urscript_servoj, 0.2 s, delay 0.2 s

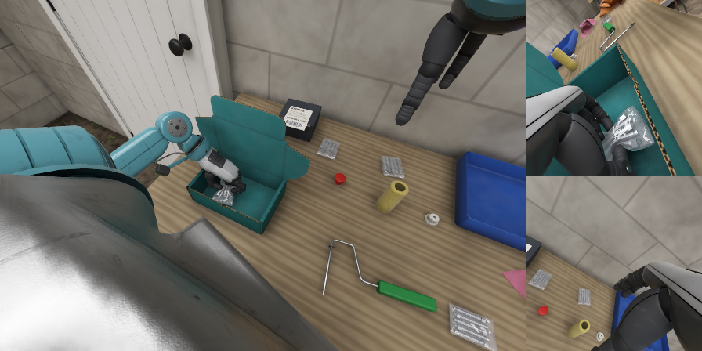R joints 102 -6 -64 90 55 -115 80, 450 81 379, 0 0 -100, 100 0 0, 96, tips 15 -12 123, 21 106 124, 4 106 125. L joints -22 39 25 118 77 -80 -60, 291 359 23, -1 0 -100, -50 87 0, 13, tips 17 -27 107, 17 -66 108, 6 -43 72. Torso joints 330. Base. Head 44 54. Camera 113 51 557, 43 41 -81, 69 -72 0
servoj([1.7754, -0.0976, -1.1127, 1.5742, 0.9615, -2.0093, 1.4001]) # right
rq_move(0) # right
set_thumb([0.015, -0.012, 0.123]) # right
set_index([0.021, 0.106, 0.124]) # right
set_middle([0.004, 0.106, 0.125]) # right
servoj([-0.3805, 0.6726, 0.4332, 2.0606, 1.3394, -1.3985, -1.0453]) # left
rq_move(221) # left
set_thumb([0.017, -0.027, 0.107]) # left
set_index([0.017, -0.066, 0.108]) # left
set_middle([0.006, -0.043, 0.072]) # left
set_torso([0.330])
set_base([0.000, 0.000, 0.0000])
set_head([0.7641, 0.9363])

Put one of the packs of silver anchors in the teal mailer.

servoj([-0.3776, 0.6521, 0.3952, 2.0131, 1.3119, -1.3610, -1.0936]) # left
rq_move(202) # left
set_thumb([0.016, -0.020, 0.108]) # left
set_index([0.016, -0.073, 0.108]) # left
set_middle([0.006, -0.044, 0.072]) # left
